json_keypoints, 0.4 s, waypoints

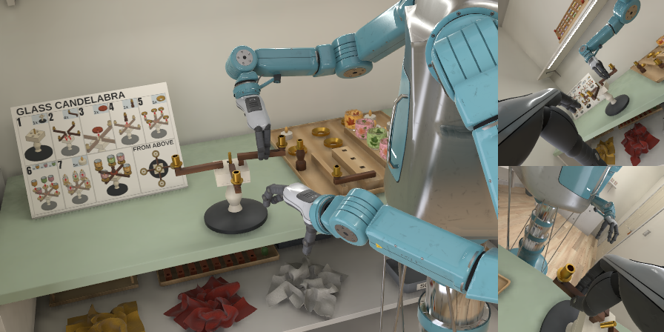R 428 -206 171, -5 -3 -100, -34 94 -1, 8, tips 13 34 124, 17 56 126, 4 57 125. L 325 114 173, 39 -37 -84, -62 57 -54, 96, tips 15 12 123, 21 -106 124, 4 -106 125. Base. Camera 171 1050 763, 21 -87 -44, -98 -19 -8
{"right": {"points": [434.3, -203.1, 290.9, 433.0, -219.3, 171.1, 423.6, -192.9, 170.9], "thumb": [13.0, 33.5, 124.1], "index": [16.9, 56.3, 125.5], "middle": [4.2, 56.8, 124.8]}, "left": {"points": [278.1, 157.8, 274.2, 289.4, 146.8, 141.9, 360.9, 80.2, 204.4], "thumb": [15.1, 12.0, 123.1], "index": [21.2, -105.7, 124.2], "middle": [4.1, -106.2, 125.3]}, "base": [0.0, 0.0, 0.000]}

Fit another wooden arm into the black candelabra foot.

{"right": {"points": [441.1, -207.2, 289.6, 434.1, -216.7, 169.7, 427.4, -197.9, 170.3], "thumb": [16.5, 59.7, 114.2], "index": [19.7, 36.4, 116.7], "middle": [4.3, 50.1, 122.0]}, "left": {"points": [277.8, 157.8, 274.3, 289.2, 146.8, 142.0, 360.6, 80.2, 204.5]}}
